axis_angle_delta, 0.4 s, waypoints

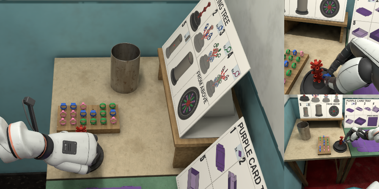R 534 -116 83, 32 42 -85, 82 -57 2, 0, tips 21 53 176, 23 79 178, 9 65 89, -14 61 79, -31 59 72. Base. Camera 134 -906 1157, 44 57 -69, 83 -56 6

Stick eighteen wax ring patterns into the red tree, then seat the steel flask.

position: 0.0 0.0 0.0; gripper: 0.2; thumb: 0.0 -0.4 0.0; index: -0.1 0.3 0.0; middle: 0.0 -0.1 0.0; ring: 0.0 0.0 0.0; little: 0.1 0.0 0.1
base: 0.0 -0.1 0.0
